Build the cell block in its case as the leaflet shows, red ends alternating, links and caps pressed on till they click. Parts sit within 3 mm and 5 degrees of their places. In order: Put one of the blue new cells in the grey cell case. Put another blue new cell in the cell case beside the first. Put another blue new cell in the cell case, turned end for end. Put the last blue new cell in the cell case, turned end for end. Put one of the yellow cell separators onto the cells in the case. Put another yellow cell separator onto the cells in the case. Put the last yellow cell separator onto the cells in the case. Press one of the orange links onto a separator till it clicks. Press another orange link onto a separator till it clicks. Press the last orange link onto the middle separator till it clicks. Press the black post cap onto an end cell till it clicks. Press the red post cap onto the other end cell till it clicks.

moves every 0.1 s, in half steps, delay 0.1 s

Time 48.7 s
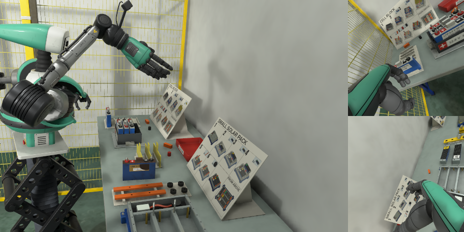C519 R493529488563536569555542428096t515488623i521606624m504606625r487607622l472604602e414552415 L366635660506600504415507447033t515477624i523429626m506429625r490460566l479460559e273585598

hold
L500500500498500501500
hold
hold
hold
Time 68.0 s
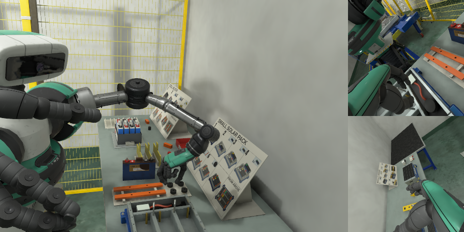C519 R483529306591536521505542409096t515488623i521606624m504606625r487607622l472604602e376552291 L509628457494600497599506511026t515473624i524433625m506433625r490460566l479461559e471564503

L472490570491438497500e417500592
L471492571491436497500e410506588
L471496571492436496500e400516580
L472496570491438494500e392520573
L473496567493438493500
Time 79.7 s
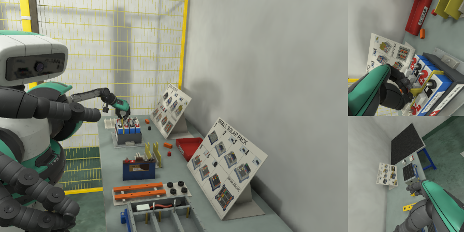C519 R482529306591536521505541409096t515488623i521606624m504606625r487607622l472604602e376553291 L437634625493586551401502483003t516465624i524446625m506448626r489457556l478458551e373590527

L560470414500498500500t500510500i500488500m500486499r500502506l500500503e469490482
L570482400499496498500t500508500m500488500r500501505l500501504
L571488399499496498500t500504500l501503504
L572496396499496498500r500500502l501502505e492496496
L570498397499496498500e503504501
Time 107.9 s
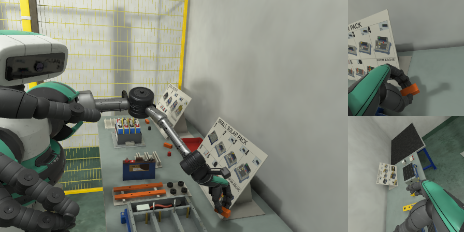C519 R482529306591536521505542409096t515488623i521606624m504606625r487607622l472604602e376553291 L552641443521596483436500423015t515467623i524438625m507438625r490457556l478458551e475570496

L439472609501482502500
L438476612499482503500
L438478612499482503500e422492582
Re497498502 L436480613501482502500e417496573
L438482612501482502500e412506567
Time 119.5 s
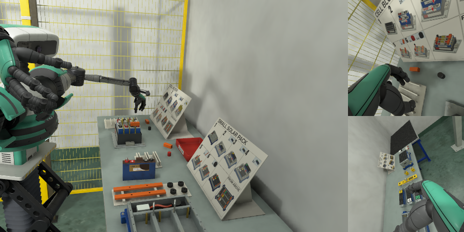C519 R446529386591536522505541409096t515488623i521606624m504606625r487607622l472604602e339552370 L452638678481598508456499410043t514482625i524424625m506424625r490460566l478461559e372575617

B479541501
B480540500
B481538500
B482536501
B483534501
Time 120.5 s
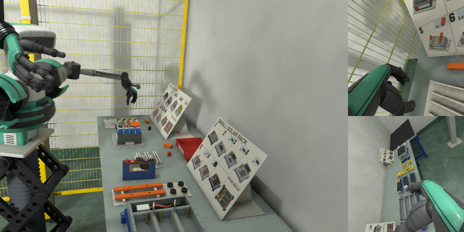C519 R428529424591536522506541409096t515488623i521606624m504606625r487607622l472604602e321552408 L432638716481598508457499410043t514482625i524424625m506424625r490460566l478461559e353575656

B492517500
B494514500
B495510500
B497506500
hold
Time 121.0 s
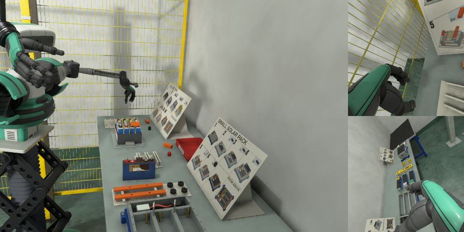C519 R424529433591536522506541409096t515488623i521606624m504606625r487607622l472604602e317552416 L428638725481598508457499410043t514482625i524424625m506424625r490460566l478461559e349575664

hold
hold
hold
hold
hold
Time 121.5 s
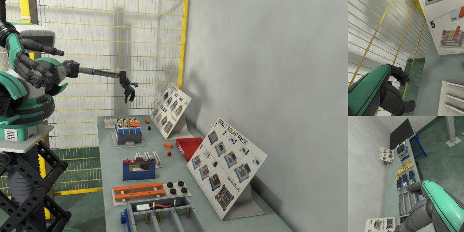C519 R424529433591536522506542409096t515488623i521606624m504606625r487607622l472604602e317552417 L428638725481598508457499410043t514482625i524424625m506424625r490460566l478461559e349575665

hold
hold
L521488488504512507500
L544478475508524512500
L567482460512538518500
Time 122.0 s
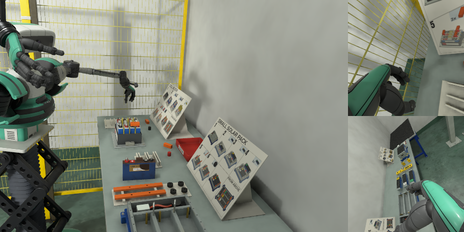C519 R423529433591536522506542409096t515488623i521606624m504606625r487607622l472604602e317553417 L429637725480598509454499411043t514482625i524424625m506424625r490460566l478461559e350575664

L580496451516546523500
L587510446520550523500
L587522446523550520500
L585538447525552519500
L582554450525550515500
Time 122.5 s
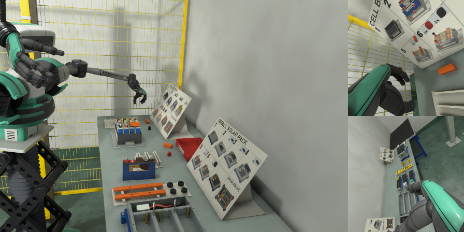C519 R424529433591536522506542409096t515488623i521606624m504606625r487607622l472604602e317552417 L450637713471589534423499436043t514482625i524424625m506424625r490460566l478461559e363574663

L566574458521540510500
L546586469516530506500e554514480
L525578483509516503500
L508556494503506501500
L500530500
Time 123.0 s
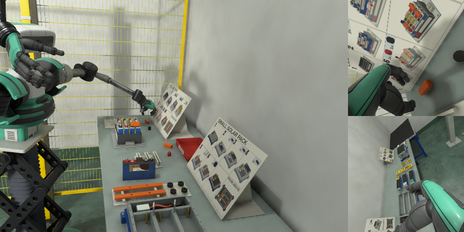C519 R424529433591536522506542409096t515488623i521606624m504606625r487607622l472604602e317553417 L465655704477579557407499464043t514482625i524424625m506424625r490460566l478461559e378577658

L498508501
hold
hold
hold
hold
hold
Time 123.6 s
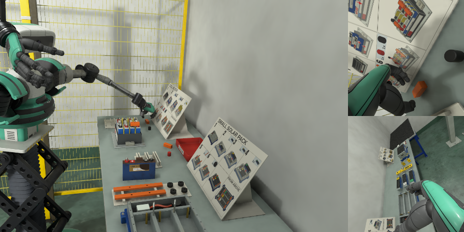C519 R424529433591536522506542409096t515488623i521606624m504606625r487607622l472604602e317553417 L465659704478579557406499465043t514482625i524424625m506424625r490460566l478461559e379578657

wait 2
L499512503t501494500i500505501m500505501
L499524503t501488500i500510501m500511501
L500530500t500488500i500512500m500512500
L500528500t500497499i500504499m500503499
L500522500t500492498i499505499m500504498r500500499l500500499
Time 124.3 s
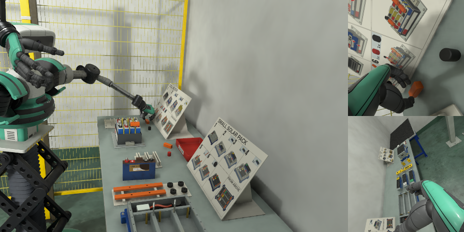C519 R424529433591536522506542409096t515488623i521606624m504606625r487607622l472604602e317553417 L465663705477579557406499465024t515472625i524433626m506433626r490460566l478461559e381580656

L500514500t500499500i500503500m500503500r499500500l501500500
Lt500498500i500504500r499500500
Li500501500m500499500
Lt501489497i499504499m500503498r500500498l500500499
Lt502480493i498509497m499508496r501500497l500500497
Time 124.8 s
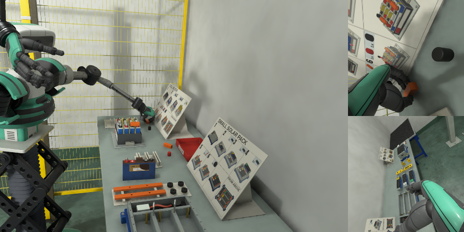C519 R424529433591536522506542409096t515488623i521606624m504606625r487607622l472604602e317553417 L465666705478579557406499465018t515470624i524437625m506436625r489460566l479461559e383581655

Lt503477491i498511496m499510496
L500500500t503479492r500500497l501499497
Lt503479492i499513496m500511496r500500497
Lr500500497l501499498
L500494500r500500497l500500498
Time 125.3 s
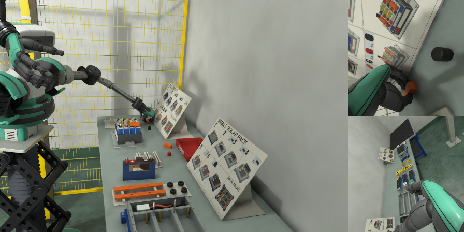C519 R424529433591536522506542409096t515488623i521606624m504606625r487607622l472604602e317553417 L465666705478579557406499465015t515467623i524437625m506437625r490460561l479460555e382581655

L499466498500502500500
L498430494502504499500i497512496r500499497l500500498
L493400478501512497500
L484386455499522498500t503480493i498511496m499510496l500499498
L475392430500536500500
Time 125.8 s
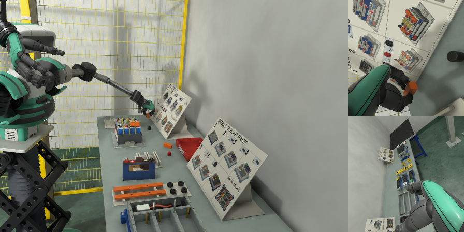C519 R424529433591536522506541409096t515488623i521606624m504606625r487607622l472604602e317553417 L465651702482579559404500471015t515467623i523438625m507437625r490459557l479460552e375577659

L468408410500546500500t503481493r499499499l500499499
L464426397500554500500m500509496
L461438389500558500500t502481493r500499499
L459450383500562500500r500498499e408514497
L459460378498564501500e416518494
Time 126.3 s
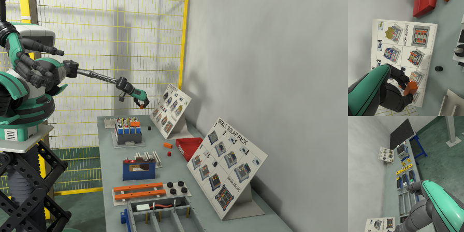C519 R424529433591536522506542409096t515488623i521606624m504606625r487607622l472604602e317553417 L457629676511579561401501516015t515467623i524438625m507437625r490458556l478458551e348575665

L458470377498564501500e428518491
L458478377498564501500
L459484378498566501500
L460490380498566501500
L465496384497566499500e479498495
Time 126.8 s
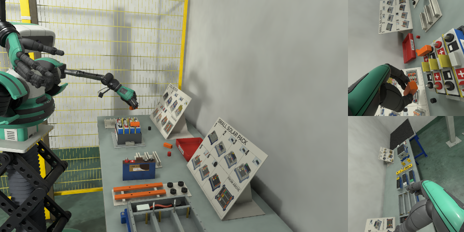C519 R424529433591536522506542409096t515488623i521606624m504606625r487607622l472604602e317552417 L447623643542579545427500568015t515467623i524438625m507437625r490457556l478458551e330578662

L470502388496564501500e494502499
L469512393497560502500e504502502
L465524403498552501500e508500502
L476540439498530501500
L492548477498512501500
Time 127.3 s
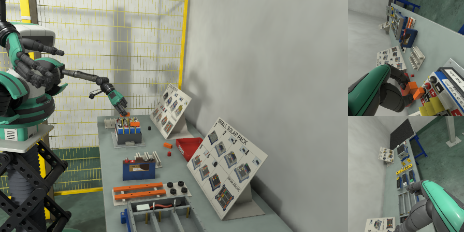C519 R424529433591536522506542409096t515488623i521606624m504606625r487607622l472604602e317552417 L438626615559579517470501595015t515467623i524438625m507437625r490457556l478458551e328578662

L499534496
L500514500
hold
hold
hold
L501502502
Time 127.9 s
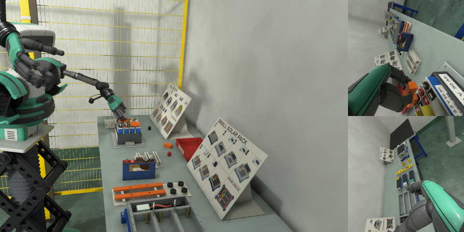C519 R424529433591536522506542409096t515488623i521606624m504606625r487607622l472604602e317552417 L438632614559579516473501596015t515467623i524438625m507437625r490457556l478458551e329577662

L501508502498498501500
L500510500
L500510500
L500508500
L500508500
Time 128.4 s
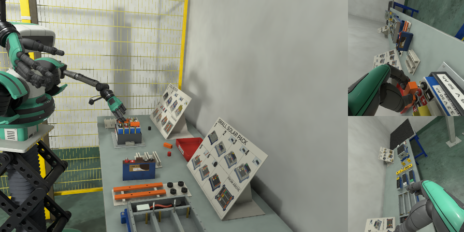C519 R424529433591536522506542409096t515488623i521606624m504606625r487607622l472604602e317552417 L438634614558580515472502596015t515467623i524438625m507437625r490457556l478458551e330577662

L500508500
L500510500
L500510500
L500508500
L500508500
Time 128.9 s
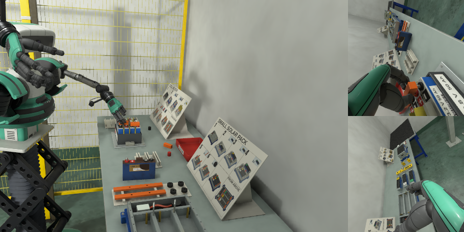C519 R424529433591536522506542409096t515488623i521606624m504606625r487607622l472604602e317552417 L438636614558580515472502596015t515467623i524438625m507437625r490457556l478458551e331577662

L500508500
L500510500
L500510500
hold
hold
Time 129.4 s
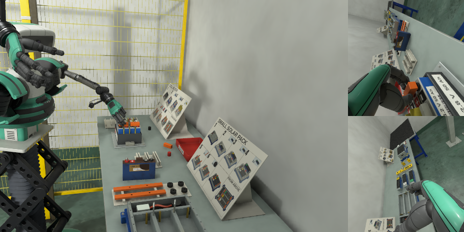C519 R423529433591536522506542409096t515488623i521606624m504606625r487607622l472604602e317552417 L438639614558580515472502596015t515467623i524438625m507437625r490457556l478458551e331577663

L500504500t504478492i498512496m499510496
L501508502t504476490i498513495m499511495
L501512502t504475490
L501516502
L501518502
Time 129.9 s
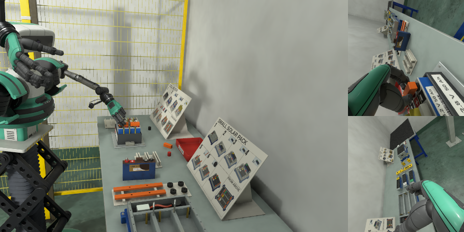C519 R423529433591536522506542409096t515488623i521606624m504606625r487607622l472604602e317552417 L438639614559579516472502596014t514467623i524438625m507438624r490457556l478458551e331577663

L501522502
L503522501
hold
hold
hold
L501512502
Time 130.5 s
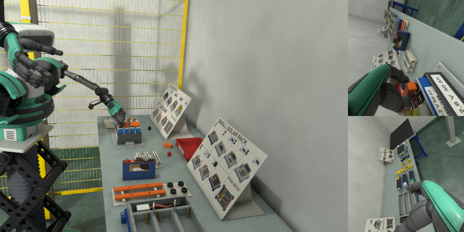C519 R423529433591536522506542409096t515488623i521606624m504606625r487607622l472604602e317552417 L438640614559579516471502596014t513468623i524439624m506438624r490457556l478458551e332577663

L501504502
L503498501
L503492501
Lt503475490m499511496
hold
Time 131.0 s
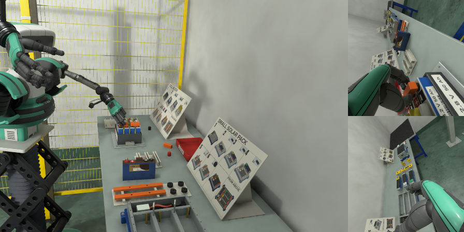C519 R424529433591536522506541409096t515488623i521606624m504606625r487607622l472604602e317552417 L438639614558580516472502596014t515467623i524438625m507438624r490457556l478458551e331577663

L500494500
hold
Lt501481493i498510497m499509496
L500498500t500493498i499503499m500503499e498508497
L503500501t500501500i500499500m500499500
L503498501t500501500i500499500m500499500
L500492500t500502500i500499500m500498500
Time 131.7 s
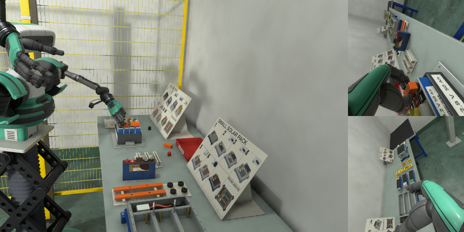C519 R423529433591536522506542409096t515488623i521606624m504606625r487607622l472604602e317553417 L438639614558580515472502596017t515469624i524437625m507437625r490457556l478458551e331577662

L500468500t500502500i500498500m500498500
L507442500500498500500t500506500i500494500m500495500r500501501l500501501
L545442496500486500500t500511500i500489500m500489500r500501502
L588460491501472502500t500515500i500485500m500485500r500502506l501502505
L618482488501466502500t500517500i500483500m500483500r500501504l501501504
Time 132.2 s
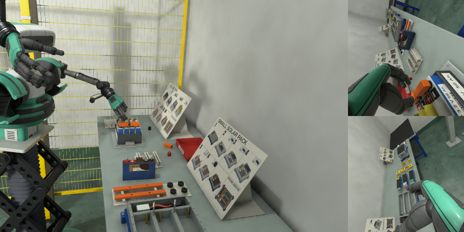C519 R423529433591536522506542409096t515488623i521606624m504606625r487607622l472604602e317552417 L442629614558580518468502595031t515476624i524430625m507430625r490458557l478459552e333577663

L628498489500462500500t500517500i500484500m500485500r500501507l501502504
L628512489502462499500r500501505l500501504
L624522491502462499500t500506500r500501503e638486472
L621532490502462499500r500500502e637488456
L619542490502464499500r500500501
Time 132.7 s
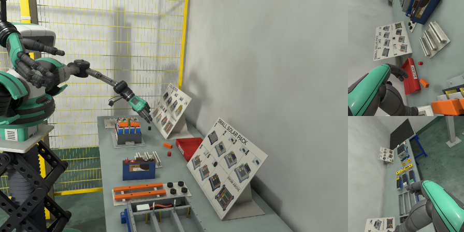C519 R424529433591536522506541409096t515488623i521606624m504606625r487607622l472604602e317552417 L474629612547580537438500579072t515497624i524409625m507410625r490460565l478462558e369573661

L611562490502468499500
L601576492503470498500
L577590496502476499500
L554594497502484499500
L526584499502492499500
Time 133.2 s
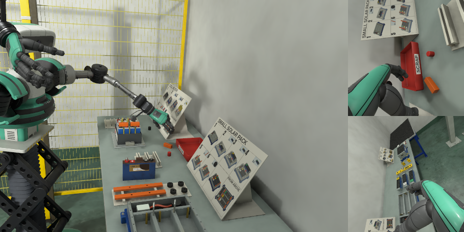C519 R424529433591536522506542409096t515488623i521606624m504606625r487607622l472604602e317553417 L501646611535580549419499558073t515498624i524409625m507410625r490460566l478461559e397577645

L507562500e518526476
L501534502
L498512501
hold
hold
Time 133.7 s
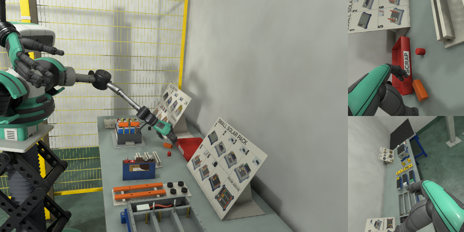C519 R424529433591536522506541409096t515488623i521606624m504606625r487607622l472604602e317552417 L504659611533579551417499555073t515498624i524409625m507410625r490460566l478461559e402583639

L502512499t500495500i499503500m500503500
L502524499t500490500i499509500m500508500
L500532500t500486500i500512500m500512500
L501528502t500487500i500512500m500512500
L500522500t500499500i500501500m500501500
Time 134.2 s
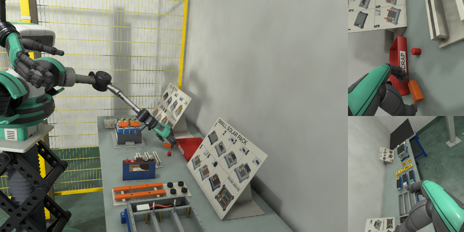C519 R424529433591536522506542409096t515488623i521606624m504606625r487607622l472604602e317552417 L504663610533579551417499555056t515488624i524417625m507417625r490460566l478461559e403586638

L500514500t501494500i500502500m499501500r500500499
L500510500t503483498i499506499m499505499r500500497l501499498
Lt503474495i499512498m500512497
Lm500511497r500500497l501499497
Lt503474494i499514498m500513497r500500497
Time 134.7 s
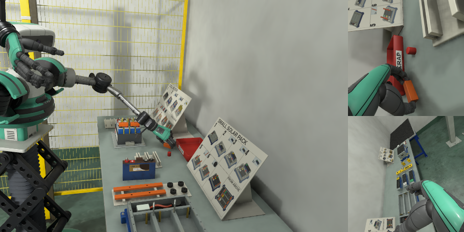C519 R423529433591536522506542409096t515488623i521606624m504606625r487607622l472604602e317552417 L504666611533579551417499555048t514484624i523422625m506422625r490460563l479461557e403587637

Lr500500497l500500498
Lr500500497l500500498
Lr500500497l500500498
hold
L500496500r500499498l500499498
L500470500
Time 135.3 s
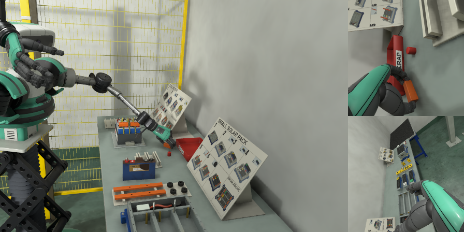C519 R423529433591536522506542409096t515488623i521606624m504606625r487607622l472604602e317552417 L504666611533579551417499555047t515484624i523422625m506422625r490460559l479460553e403587637

L498436501
L487404506502494499500t502474494r499499499l500499499
L473388514500488500500e474446537
L452388523500482500500e464448544
L436400531501474502500r500499499e452458547
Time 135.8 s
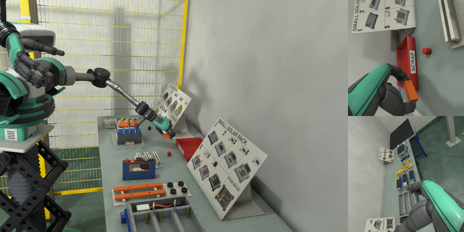C519 R424529433591536522506542409096t515488623i521606624m504606625r487607622l472604602e317552417 L501649612532579553415500552047t515484624i524422625m506422625r490458557l478458551e399579643

L420418539501468502500e447472543
L412428545500462500500
L403444549501460502500
L397458551501458502500
L396466553501456502500
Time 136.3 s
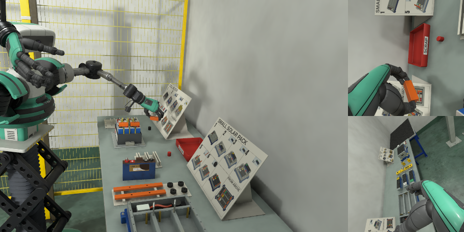C519 R424529433591536522506542409096t515488623i521606624m504606625r487607622l472604602e317552417 L480628622516579559403500526047t515484624i524422625m506422625r490458556l478458551e385572655

L394474555501454502500
L393484556501454502500
L393494556501456502500
L401512553502458503500t501474494
L417528544502464503500
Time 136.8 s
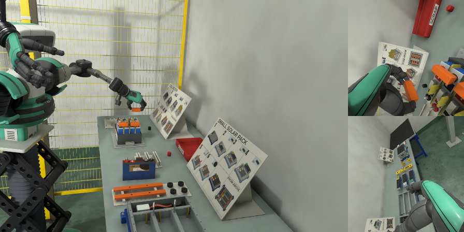C519 R424529433591536522506542409096t515488623i521606624m504606625r487607622l472604602e317552417 L451622636493579561401500488047t515484624i524422625m506422625r490458556l478458551e368573662

L450542526501478502500
L482546510
L498530501
hold
hold
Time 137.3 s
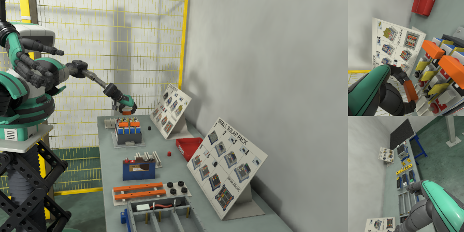C519 R424529433591536522506542409096t515488623i521606624m504606625r487607622l472604602e317553417 L439631642482578559404500471047t515484624i524422625m506422625r490458556l478458551e362574663

hold
L500500500
L500504500
L500508500501500502500
L501510497
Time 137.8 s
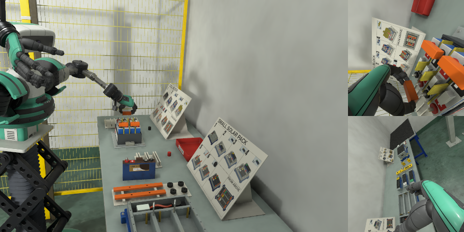C519 R424529433591536522506542409096t515488623i521606624m504606625r487607622l472604602e317552417 L439631642482578560404500471047t515484624i524422625m506422625r490458556l478458551e362575663

L501510497
L500510500
L498510501
L500510500
L500508500
